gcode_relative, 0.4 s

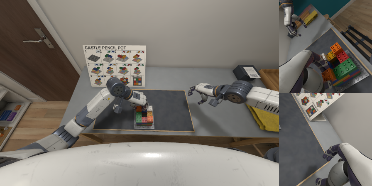R 424 -337 142, 0 -1 -100, 87 49 0, 55, tips 15 12 124, 23 81 126, 6 81 126, -10 40 66, -21 39 59. L 380 -6 112, 0 -1 -100, 4 100 -1, 25, tips 14 -24 124, 23 -64 125, 5 -64 125, -10 -43 56, -22 -42 51. Base. Head -1 58. Camera 117 -1 697, 53 -1 -85, -2 -100 0

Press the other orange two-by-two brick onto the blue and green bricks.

T1 G91 G1 X0.0 Y0.0 Z0.0 A0.0 B0.0 C0.0 S54.8
T2 G91 G1 X-0.2 Y0.5 Z4.9 A0.0 B0.0 C0.0 S10.9
T2 M100 (thumb) -3.8 30.8 15.3
T2 M100 (index) 2.4 -14.3 6.5
T2 M100 (middle) -0.2 -13.5 7.2
